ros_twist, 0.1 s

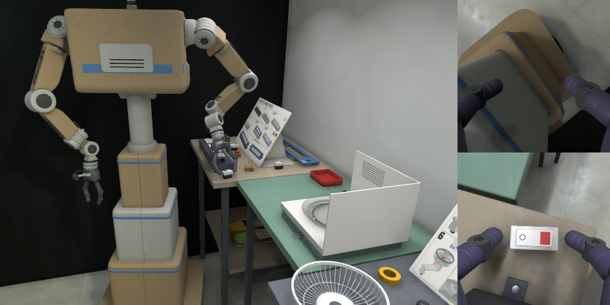R -36 -376 897, -48 -26 -84, -48 88 0, 58, tips 0 -38 146, 0 37 147. L -56 224 757, -18 -2 -98, 53 84 -11, 58, tips 0 38 146, 0 -37 147. Base. Camera -1364 -357 1454, 94 -2 -34, -1 -100 1

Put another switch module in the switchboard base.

right_twist: {linear: {x: 0.000, y: 0.000, z: 0.000}, angular: {x: 0.00, y: 0.00, z: 0.00}}
right_gripper: {position: 0.056}
right_thumb: {thumb_x: 0.000, thumb_y: 0.026, thumb_z: 0.005}
right_index: {index_x: 0.000, index_y: -0.028, index_z: 0.000}
left_twist: {linear: {x: 0.000, y: 0.000, z: 0.000}, angular: {x: 0.00, y: 0.00, z: 0.00}}
left_gripper: {position: 0.059}
left_thumb: {thumb_x: 0.000, thumb_y: 0.000, thumb_z: 0.000}
left_index: {index_x: 0.000, index_y: 0.000, index_z: 0.000}
cmd_vel: {linear: {x: 0.000, y: 0.000}, angular: {z: 0.00}}
